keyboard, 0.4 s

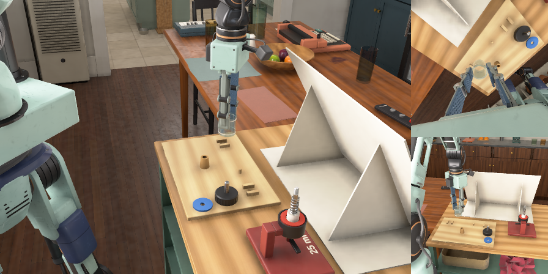R 54 447 872, -1 100 0, -35 0 -94, 40. Base. Camera 566, 0 50 86, 100 -1 0

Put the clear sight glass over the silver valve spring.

> d17 r43 s56 x6
